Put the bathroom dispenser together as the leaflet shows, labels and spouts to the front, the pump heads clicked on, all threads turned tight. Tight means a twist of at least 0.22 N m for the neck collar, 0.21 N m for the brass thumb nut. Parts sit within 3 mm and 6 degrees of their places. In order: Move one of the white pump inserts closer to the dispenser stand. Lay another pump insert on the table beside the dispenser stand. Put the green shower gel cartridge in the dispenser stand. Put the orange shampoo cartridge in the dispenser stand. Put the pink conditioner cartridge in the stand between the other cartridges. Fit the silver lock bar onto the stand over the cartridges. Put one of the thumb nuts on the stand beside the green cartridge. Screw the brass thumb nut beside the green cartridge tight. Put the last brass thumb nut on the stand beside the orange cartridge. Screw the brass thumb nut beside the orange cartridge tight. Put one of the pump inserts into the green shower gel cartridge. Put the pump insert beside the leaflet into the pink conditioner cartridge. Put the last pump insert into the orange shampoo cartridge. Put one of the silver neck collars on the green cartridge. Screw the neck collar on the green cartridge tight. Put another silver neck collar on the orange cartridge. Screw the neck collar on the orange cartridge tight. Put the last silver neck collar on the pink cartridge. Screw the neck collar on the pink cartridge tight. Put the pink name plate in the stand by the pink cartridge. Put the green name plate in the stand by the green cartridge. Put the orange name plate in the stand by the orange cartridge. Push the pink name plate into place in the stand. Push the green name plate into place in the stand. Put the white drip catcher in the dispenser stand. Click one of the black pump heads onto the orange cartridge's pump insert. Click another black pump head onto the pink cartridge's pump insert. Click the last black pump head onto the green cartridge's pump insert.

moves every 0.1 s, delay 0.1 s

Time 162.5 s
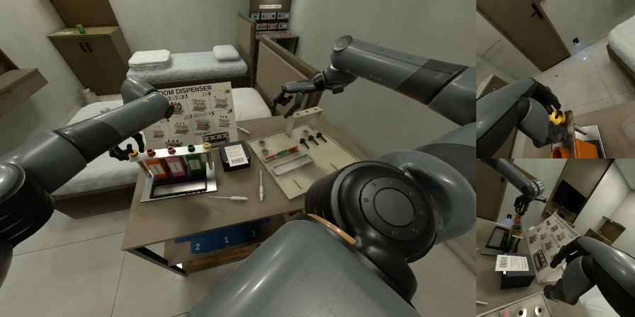C548 R540584382467594493411472535019t517522624i526572625m506544575r487540567e604537296 L406604348501600499583500555033t517478623i526429624m506428624r487460567e423548272 E462548

L500499500500493500500t501489498i500505499m500505499r500500497
Lt500499500i500499500m500500501r500500501
Lt500504501i500499501r500500501
Lt499507501i500498501
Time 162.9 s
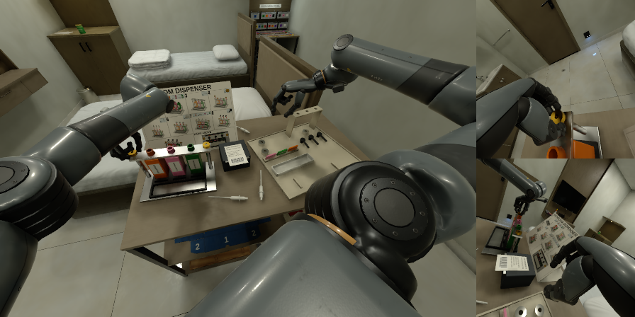C548 R540584382467594493411472535019t517522624i526572625m506544575r487540567e603537296 L406603348501600499577500564023t517471622i526431624m506432624r487460565e429549274 E462548

Lm500499500
Lt500501500
Lt500495500i499505500m500506500
Lm500505500
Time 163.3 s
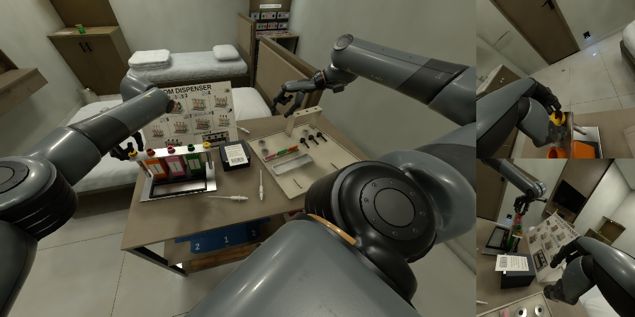C548 R540584382467594493411472535019t517522624i526572625m506544575r487540567e604537296 L406603348500600499577500564032t517478623i526429625m506429625r487460567e429549274 E462548

L500500499500501500500i499505500m500505500
Lt500496500i500503500m500506500
L500500500500502500500i500501500
L500500500500503500500t500501500m500503500
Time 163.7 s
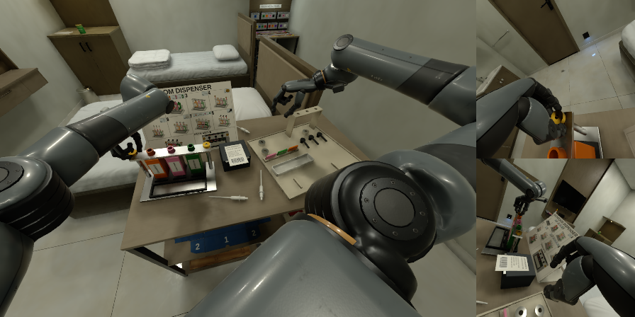C548 R540583382467594493411472535019t517522624i526572625m506544575r487540567e604537296 L406603348500600499578500563021t517473624i525434625m506436625r487460567e428549274 E462548

L500500500500508500500t501494499i500505499m500503498r500500499
L500500500500516500500t501488497i499509498m500506497r500500497
L500500500500528500500t501487496
L500500500500540500500t501486496i499509497m500507497r500500497e457483475
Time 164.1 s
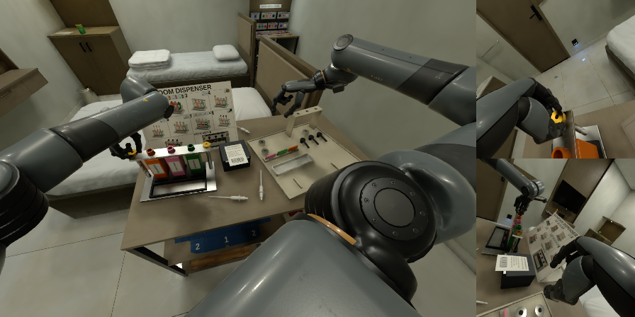C548 R540584382467594493411472535019t517522624i526572625m506544575r487540567e604537296 L406603348500600499588501547019t517471623i525434625m506437625r487460565e422547271 E462548

L500500500500548500500t501485496i499510497m500508497r500500497
L500500499500550499500t502484496r500500497
L500500499500550499500t502484495i499510497r500500497e463490465
L501500500500550499500r500500497
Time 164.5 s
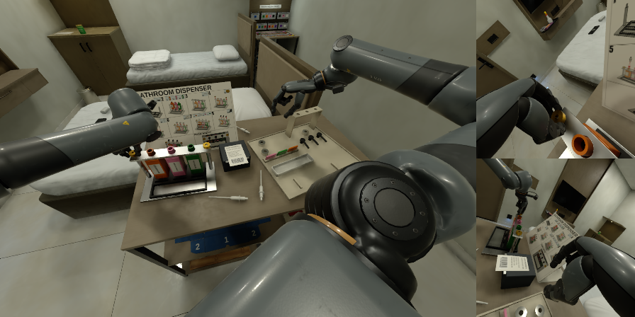C548 R540584382467594493411472535019t517522624i526572625m506544575r487540567e604537296 L406604348500600498597500477018t517471623i525435625m506438624r487460561e403542258 E462548

L501500500500550499500e472496465
L501500499500550499500r500499497
L501500499500550499500e481499470
L501500499500549499500
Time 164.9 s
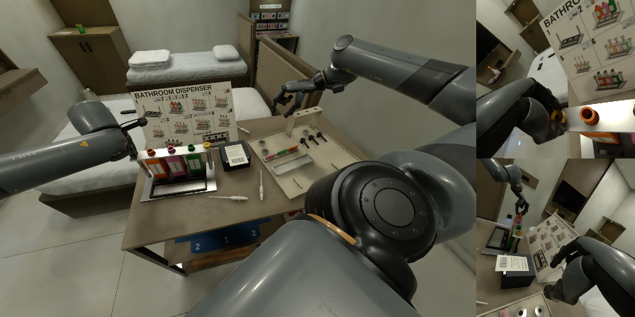C548 R540584382467594493411472535019t517522624i526572625m506544575r487540567e604537296 L406604347499600498554499416018t517470623i525434625m506437625r487459558e391540243 E462548

L501500499500546499500e493495485
L501500500500541499500i499511497r500499499
L501500500500538499500
L501499500500538499500
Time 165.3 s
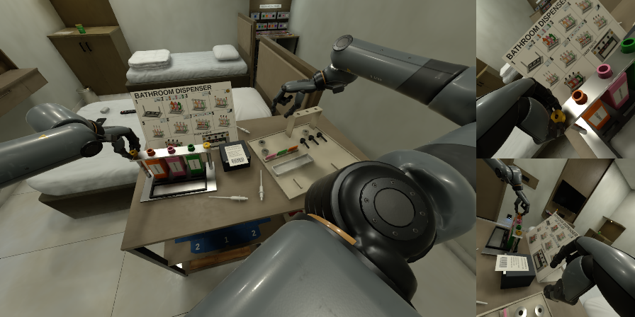C548 R540584382467594493411472535019t517522624i526572625m506544575r487540567e604537296 L405604347499600499490499400018t517470623i525434625m506437625r487458557e387538236 E462548

L502499500500539499500e502533510
Re500501500 L501499500500540500500e509542518
L500499499499544500500
L500499499499547500500
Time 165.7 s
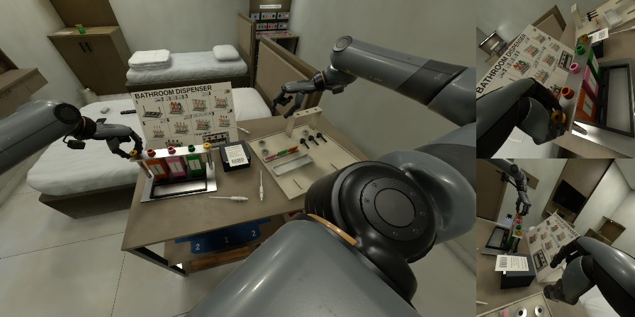C548 R540584382467594493411472535019t517522624i526572625m506544575r487540567e604537296 L406604348500600499436499424018t517470623i525434625m506437625r486458556e389551241 E462548

L501499500500541500500
L501499499500531500500
L500499498500517500500
L501499499
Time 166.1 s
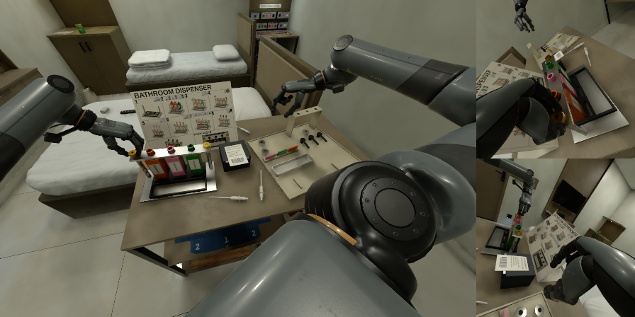C548 R540584382467594493411472536019t517522624i526572625m506544575r487540567e604537295 L406604348501600499405501468018t516471623i525435625m506438624r486458556e402554257 E462548

hold
hold
Lt502488497i499507498m500504498
L500499499500498501500t501497499i500502499m500501499
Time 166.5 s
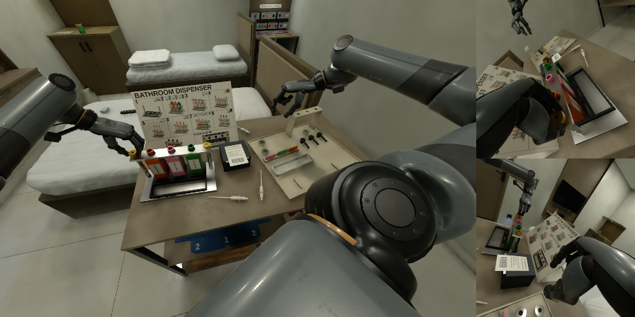C548 R540584382467594493411472536019t517522624i526572625m506544575r487540567e604537296 L406604348501600499405501470018t516471623i525435625m506438624r486458556e404553259 E462548

L500499498500497501500t500501500i500499500m500499500
L500499498500495501500t500501500i500498500m500499500
L499499499500487501500t500501500i500498500m500498500
L499500499500477502500t501502500i500497500m500498500e474500474
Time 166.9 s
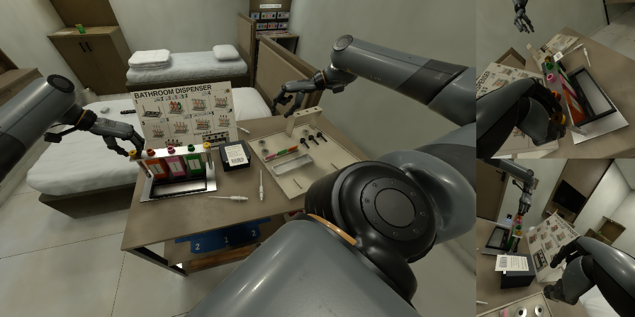C548 R540584382467594493411472535019t517522624i526572625m506544575r487540567e604537296 L406604348501600499407501464022t515474623i525434625m506436625r486458556e402554258 E462548

L499500499500464501500t501504500i500495500m500493500r500501502
L500500498500455500500t501504500m500493500r500501505e469490459
L501501498500455500500t501502500i500498500r500501505
L501500499501457500500m500498500r500501506
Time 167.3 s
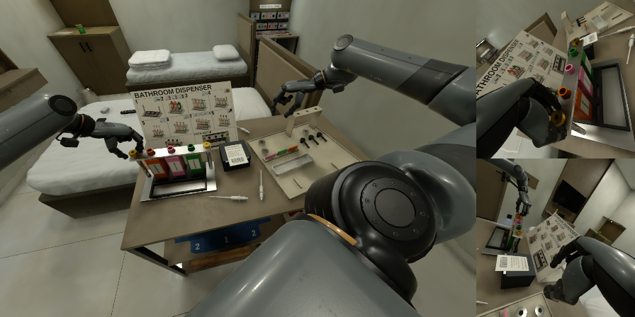C548 R540583382467594493411472535019t517522624i526572625m506544575r487540567e604537296 L405604347499600498440498420032t516478623i526429625m506429625r487459559e390552244 E462548

L501500500501459500500t500499500r500501505
L501500500501460500500m500501500r500501505e496492492
L501501500500459500500r500500503
L501500500500456500500
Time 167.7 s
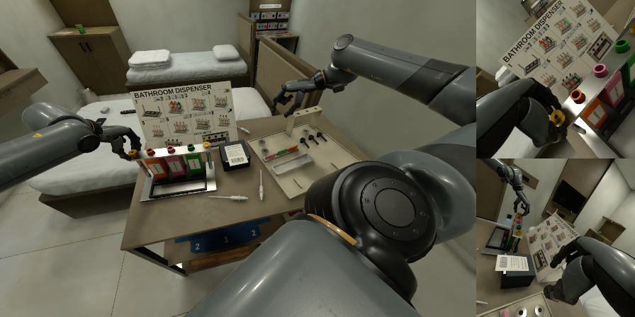C548 R540583382467594493411472535019t517522624i526572625m506544575r487540567e604537296 L405604347500600498499498400031t517477623i526429625m506429625r487460566e386546236 E462548

L501500501500452500500
L502500501500449500500
L501500501500449501500
L500500501500449501500
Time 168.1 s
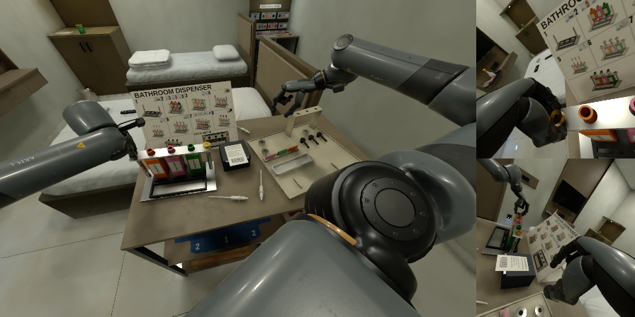C548 R540583382467594493411472535019t517522624i526572625m506544575r487540567e604537296 L406604347501600498566498425031t517477623i526429625m506429625r487460567e389547242 E462548

L500500501500449501500e529501536
L500500500499449501500
L500500500499449501500
L501501500499449500500e545507536
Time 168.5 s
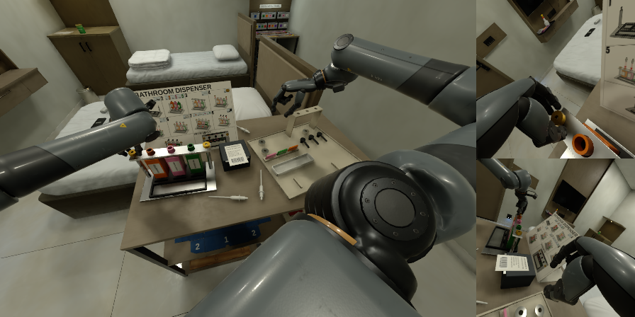C548 R540583382467594493411472535019t517522624i526572625m506544575r487540567e604537296 L406603348500600499600500492031t517477623i526429625m506429625r487460567e401548257 E462548

L501501500499451500500e550498534
Re500500500 L501500500499460500500e551493528
L501500500499469500500e550497522
L501498500500481500500
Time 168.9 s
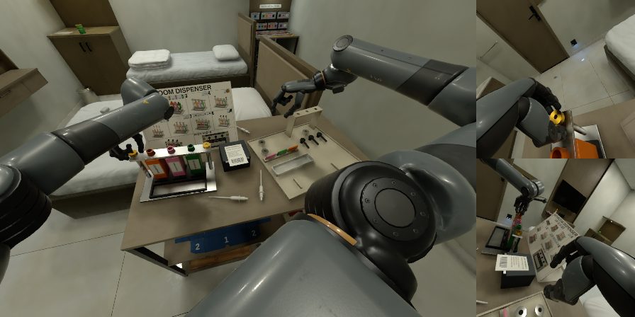C548 R540584382467594493411472536019t517522624i526572625m506544575r487540567e604537296 L406604348500600498583501556031t517477623i526429625m506429625r487460567e421549271 E462548

hold
L498500499
hold
hold
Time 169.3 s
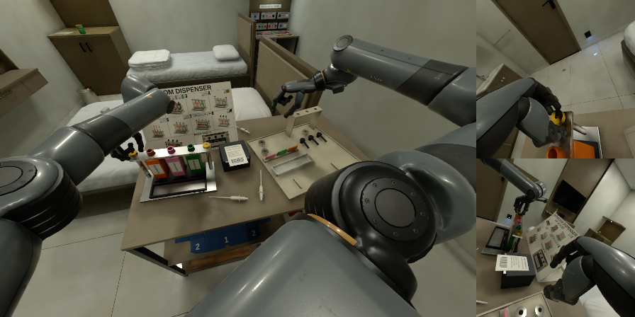C548 R540584382467594493411472535019t517522624i526572625m506544575r487540567e604537296 L406604348500600499576501565031t517477623i526429625m506429625r487460567e431550274 E462548

hold
L501500500500501500500t500496500i500505500m500505500
L500499499500502501500
L499499499500502501500t500496500i500505500m500505500
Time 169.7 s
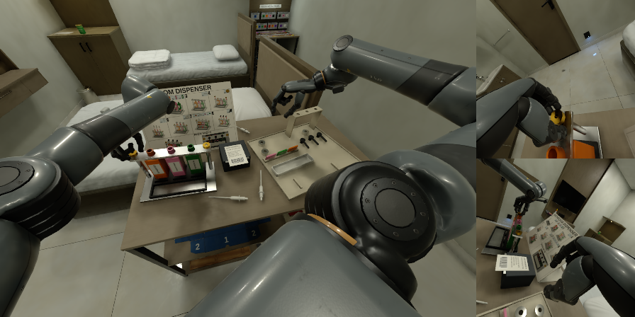C548 R540584382467594493411472535019t517522624i526572625m506544575r487540567e603537296 L406604348500600499577501564027t517475623i526431625m506431625r487460567e430550274 E462548

L500500500500502500500t500497500i500499500m500505500
L501500500500503499500t500497500m500505500
L501500500500505500500t500499500i500503499m500501499
L500500500500511500500t501493498i499507498m500504497r500500498
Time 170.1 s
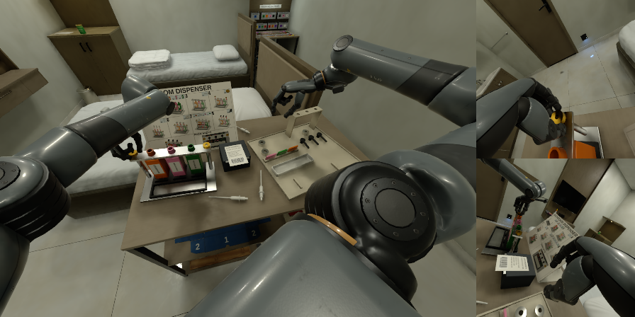C548 R540584382467594493411472535019t517522624i526572625m506544575r487540567e604537296 L406604348500600499580501561022t517473623i525432625m506435625r487460567e427549273 E462548

L500500500500521500500t501489497i499509498m500506497r500500497e471485486
L500500500500534499500
L500500499500545499500t501489497m500507498r500500497
L500500499500549499500r500500497
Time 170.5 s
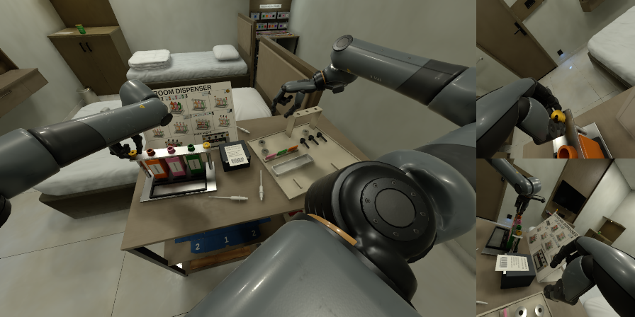C548 R540584382467594493411472535019t517522624i526572625m506544575r487540567e604537296 L406604348500600498597501524020t517471623i525435624m506435624r487460564e415543267 E462548

L501500499500550499500t501487496i499507498m500507497e462486466
L501500499500550500500t501485496i499508498m500508497r500500497
L501500499500550499500t501484495
L501500499500550499500i499509498r500500497e474497466
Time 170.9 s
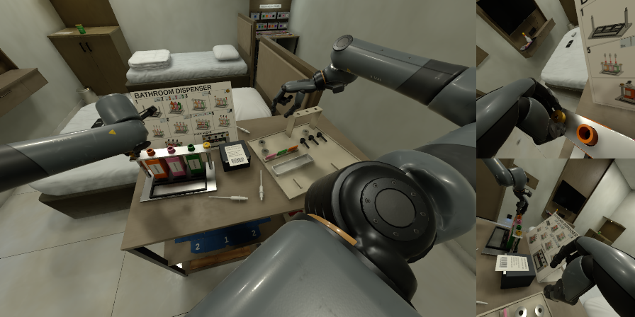C548 R540584382467594493411472535019t517522624i526572625m506544575r487540567e604537296 L406604348499600498587500450019t517471623i525435624m506436624r487460560e398538253 E462548

L501500499500550499500r500499497
L501500499500549499500
L501500500500548499500e490498481
L501500500500544499500t501486496r500499499e496494490
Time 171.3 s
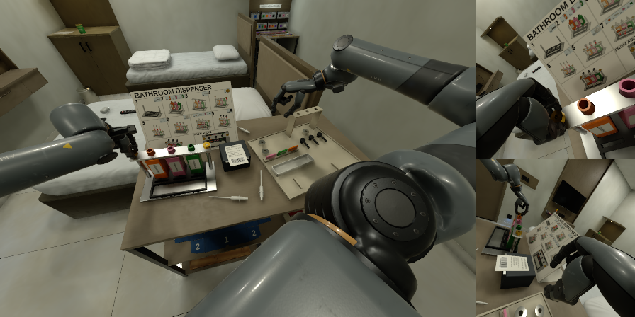C548 R540584382467594493411472535019t517522624i526572625m506544575r487540567e604537296 L406604347499600499529499404019t517470623i525434625m506435624r487459557e389538239 E462548

L501500500500540499500
L500500500499538499500
L501499500499538499500e501526508
L501499500500539500500e503540513
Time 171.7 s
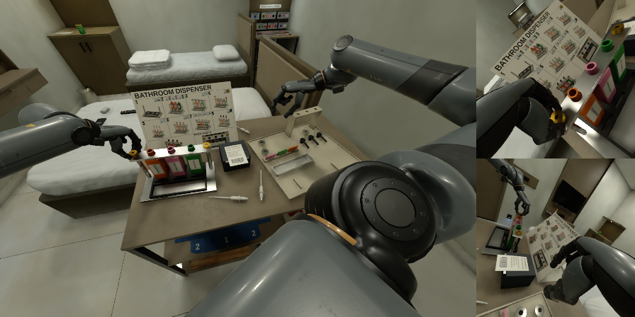C548 R540584382467594493411472535019t517522624i526572625m506544575r487540567e604537296 L405604347499600499468499405019t517471623i525435625m506436624r487458557e387539237 E462548

L500499500500542500500
L499499500500546500500
L500499500500544500500
L500499500500537500500
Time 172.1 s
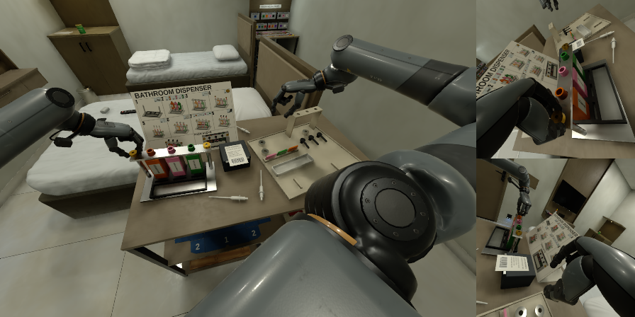C548 R540584382467594493411472535019t517522624i526572625m506544575r487540567e604537296 L405604348500600499417500444019t517471623i525435625m506436624r487458557e393552247 E462548

L500499500500525501500
hold
hold
L500499499500500501500i500507498r500499500
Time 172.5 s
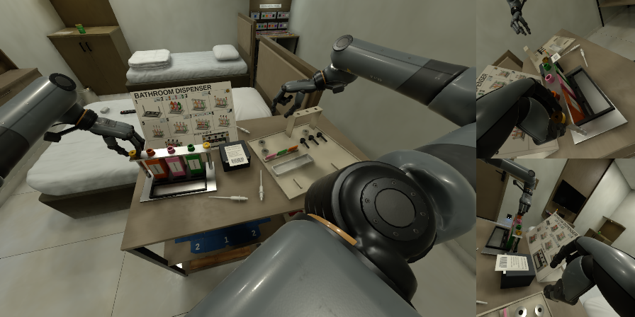C548 R540584382467594493411472536019t517522624i526572625m506544575r487540567e604537296 L406604348501600499404500470019t516472623i525436625m506436624r487458557e404553259 E462548

Lt501492498i500503499m500503499
L500499499500498501500t500501500i500499500m500501500r500501500
L500499499500497501500m500499500r500501500
L500499499500495500500t500501500i500498500m500498500
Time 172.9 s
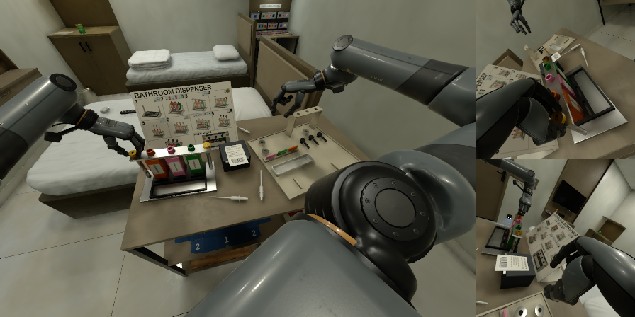C548 R540584382467594493411472535019t517522624i526572625m506544575r487540567e604537296 L406604347500600499405499469021t516473623i525435625m506436625r487458557e403553259 E462548

L499500500500487500500t500502500i500498500m500498500
L499500500500478500500t500503500i500496500m500497500
L500500499500465500500t500503500m500497500
Re500500500 L500500498500455500500t500502500i500497500m500496500r500500501e469489459
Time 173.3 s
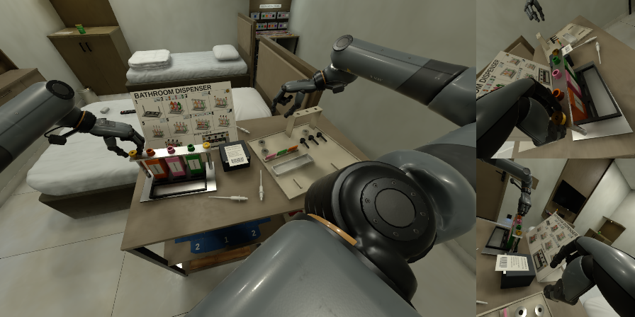C548 R540584382467594493411472535019t517522624i526572625m506544575r487540567e604537296 L405604348499600499416499445026t516476623i525432625m506433625r487458556e397554252 E462548

L501500498501455500500r500501505
L502499499501458500500t501500500r500500506
L502500500501460500500r500500506
L501500500501460500500r500501505
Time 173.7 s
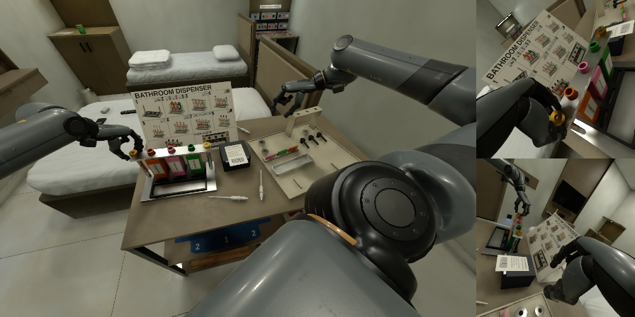C548 R540584382467594493411472535019t517522624i526572625m506544575r487540567e604537296 L406604347499600498468498405030t516477623i526430625m506430625r487459561e387547238 E462548

L501500500500459500500r500501504e499497497
L500500500500455500500r500501503
L500500501501451500500
L501499502501449500500
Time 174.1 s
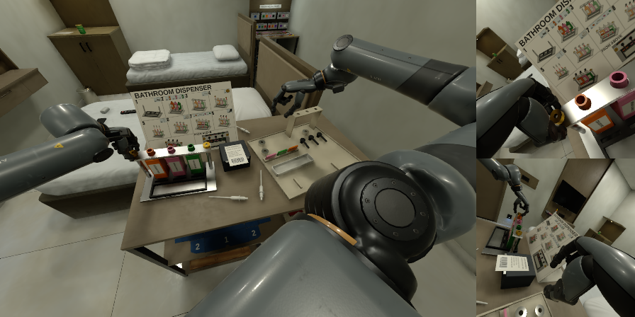C548 R540584382467594493411472535019t517522624i526572625m506544575r487540567e604537296 L406604347500600498532498405030t517477623i526430625m506429625r487460566e386545237 E462548

L501500502500449500500e520500532
L500500502500449501500
L500500501499449501500
L500499500499449500500e534505537
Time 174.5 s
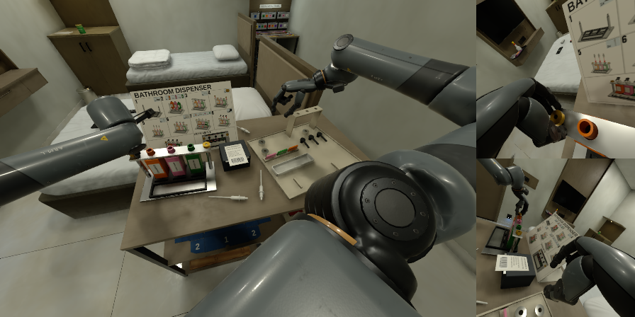C548 R540583382467594493411472536019t517522624i526572625m506544575r487540567e604537296 L406604348500600499589500455030t517477623i526430625m506429625r487460566e394546249 E462548

L500500500499449500500
L500499501499449501500
Re500500500 L501501500499451500500e551505533
Re500499500 L501501499499459500500e550497527
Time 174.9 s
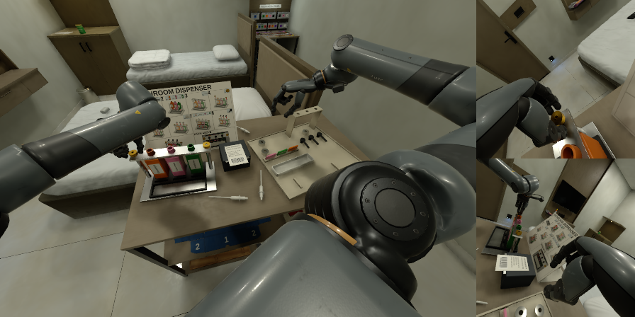C548 R540584382467594493411472535019t517522624i526572625m506544575r487540567e604537296 L406604348500600499596500530030t517477623i526430625m506429625r487460566e410550265 E462548

L501499500499468501500
Re500501500 L501499499500482501500e534502513
L501500499500494500500
hold
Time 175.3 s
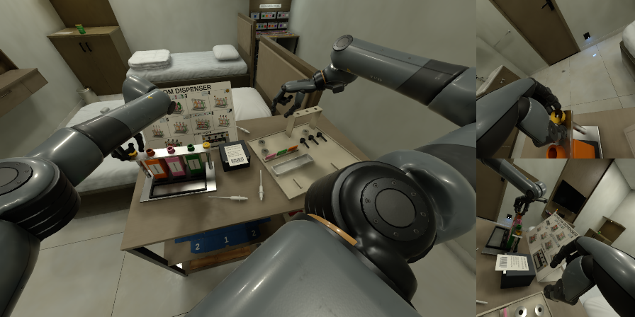C548 R540584382467594493411472536019t517522624i526572625m506544575r487540567e603537296 L406604348499600498577501564030t517477623i526429625m506429625r487460566e429550274 E462548

hold
hold
hold
L500500499500501500500t500496501i499505500m500505500
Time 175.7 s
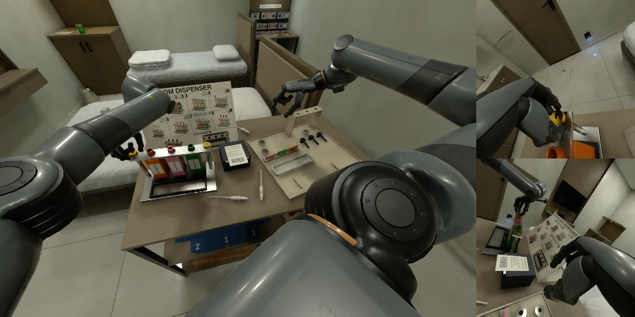C548 R540584382467594493411472535019t517522624i526572625m506544575r487540567e604537296 L406604348500600498577501564030t517477623i526429625m506429625r487460566e431550274 E462548

L499500499501502500500
Lt500496500i499505500m500505500
L499500500500502499500t500495500i500501500m500506500
L500500500500503499500t500494500m500505500
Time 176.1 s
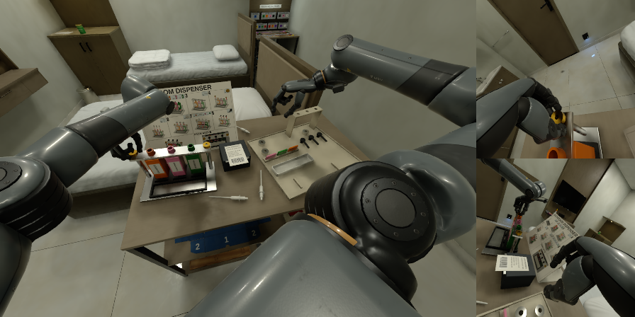C548 R540583382467594493411472535019t517522624i526572625m506544575r487540567e604537296 L406604348500600499578501563022t517473624i525433625m506435625r487460566e428549274 E462548

L501500500500504500500t500499500m500506500
L500500500500511500500t500494498i500506499m500503498
L500501500500521500500t501488496i499510498m500506497r500500497
L500501500500535500500t501482494i499512496m500508495
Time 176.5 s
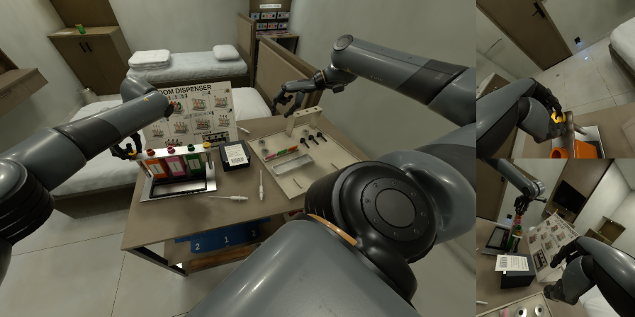C548 R540584382467594493411472535019t517522624i526572625m506544575r487540567e604537296 L406604348500600499586500551020t517472624i525434625m506437625r487460566e423548272 E462548

L500500500500545500500r500500497e455481470
L500500499500549499500i499511497r500500497
L501500499500550499500i499510497m500507497r500500497
L501500499500550499500e466491465
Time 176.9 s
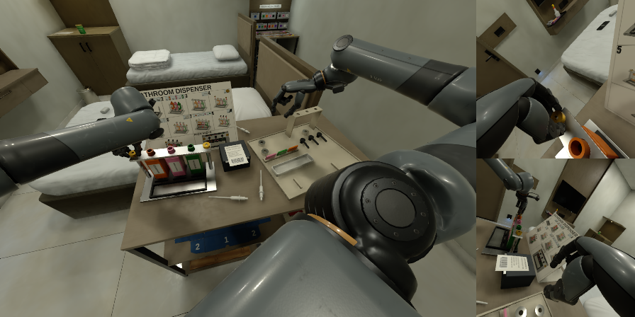C548 R540584382467594493411472535019t517522624i526572625m506544575r487540567e604537296 L406604348500600499599500486018t516471623i525435625m506438624r487460562e405542260 E462548

L501500499500550499500t503483495r500500497
L501500499500550500500
L501500499501550499500e479499469
L501500499500549499500t502483495r500499498
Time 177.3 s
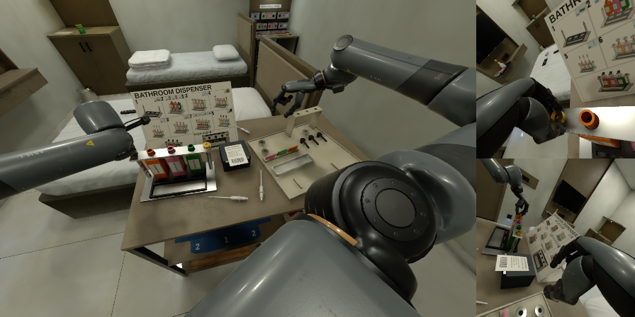C548 R540584382467594493411472535019t517522624i526572625m506544575r487540567e604537296 L406604347499600498562499421018t517470623i525434625m506437624r487460559e392539245 E462548

L501500499500548499500
L501500499500544499500e496495491
L500499500500540499500t501484495i499512497m500508497r500499499
L500499500500537499500
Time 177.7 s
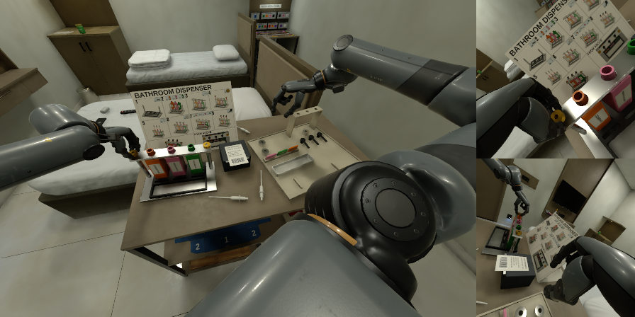C548 R540584382467594493411472535019t517522624i526572625m506544575r487540567e604537296 L405604347499600499496499400018t517470623i525433625m506437624r487459558e387538236 E462548

L501499500500537499500e501525509
Re500502501 L501499500500539500500e504540514
L500499500500543500500
L499499500500547500500
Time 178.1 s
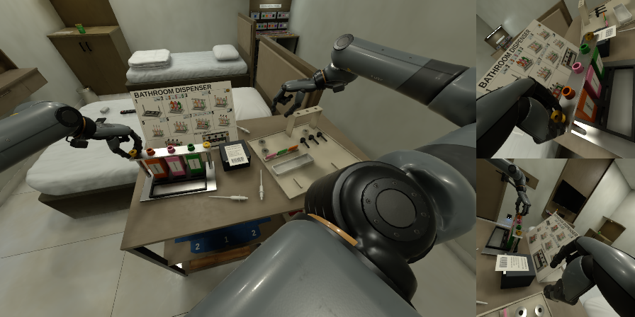C548 R540583382467594493411472535019t517522624i526572625m506544575r487540567e604537296 L406604347500600499442499419018t517470623i525434625m506437624r487458557e388548240 E462548

L500499500500544500500
L500499500500537501500
L500499500500524501500
L500499499500510501500
